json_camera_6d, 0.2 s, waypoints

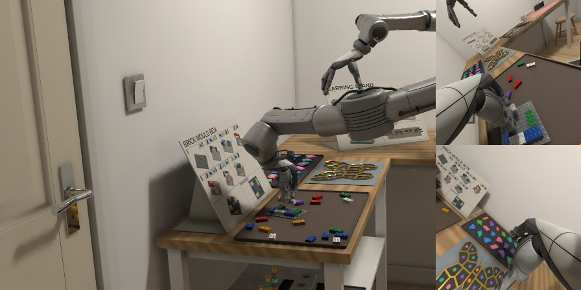R 441 -191 2016, 7 98 19, -97 2 24, 104, tips 9 -10 133, 25 112 135, 7 113 135, -11 113 131. L 209 159 1662, 14 97 20, -51 25 -82, 1, tips 18 -38 122, 19 -64 123, 7 -47 72, -11 -44 64. Camera 528, -6 -98 -19
{"right": {"position": [0.441, -0.191, 2.016], "rotation": [-0.233, 0.204, -0.951, -0.970, 0.019, 0.242], "gripper": 0.104, "thumb": [0.009, -0.010, 0.133], "index": [0.025, 0.112, 0.135], "middle": [0.007, 0.113, 0.135], "ring": [-0.011, 0.113, 0.131]}, "left": {"position": [0.209, 0.159, 1.662], "rotation": [0.849, -0.017, -0.529, -0.509, 0.248, -0.825], "gripper": 0.001, "thumb": [0.018, -0.038, 0.122], "index": [0.019, -0.064, 0.123], "middle": [0.007, -0.047, 0.072], "ring": [-0.011, -0.044, 0.064]}}

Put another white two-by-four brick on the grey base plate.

{"right": {"position": [0.441, -0.191, 2.015], "rotation": [-0.233, 0.204, -0.951, -0.970, 0.018, 0.241], "gripper": 0.104, "thumb": [0.009, -0.010, 0.133], "index": [0.025, 0.112, 0.135], "middle": [0.007, 0.113, 0.135], "ring": [-0.011, 0.113, 0.131]}, "left": {"position": [0.209, 0.165, 1.661], "rotation": [0.815, -0.017, -0.579, -0.558, 0.249, -0.792], "gripper": 0.000, "thumb": [0.018, -0.042, 0.121], "index": [0.019, -0.061, 0.122], "middle": [0.007, -0.047, 0.072], "ring": [-0.011, -0.044, 0.064]}}
